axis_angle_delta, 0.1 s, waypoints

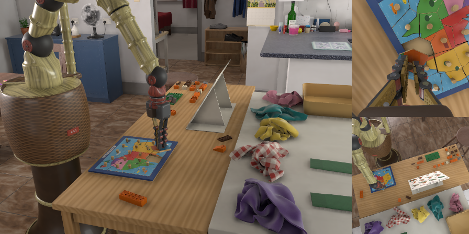R 600 139 84, 0 0 -100, -100 7 0, 9. Base. Camera 1470 -808 725, -59 71 -38, 78 63 -3

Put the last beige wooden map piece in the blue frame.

position: -1.4 -1.2 -1.1; rotation: 0.00 0.00 -1.00 24.3; gripper: 0.0
base: 0.0 -0.1 0.0
